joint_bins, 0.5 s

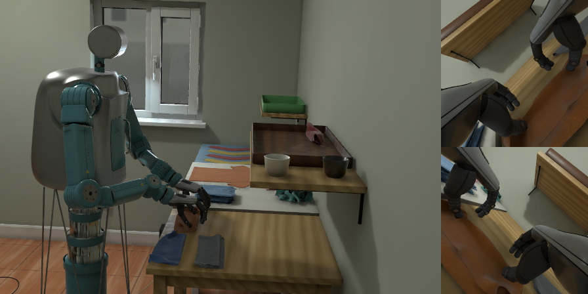R joints 11 23 -51 106 -29 -51 59, 437 -72 24, 36 7 -93, 91 19 37, 31, tips 15 25 124, 21 70 125, 4 70 125. L joints 18 28 -61 106 -29 -54 68, 438 71 24, 37 -8 -93, -91 20 -37, 31, tips 15 -24 125, 21 -70 125, 4 -70 125. Torso joints 325. Base. Camera 626 -1968 710, -5 98 -21, 100 6 4

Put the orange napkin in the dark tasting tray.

121 129 128 134 122 127 129 95 129 127 128 128 128 128 128 128 128 122 130 127 135 123 125 129 97 128 128 128 128 128 128 128 128 128 128 128 128 128
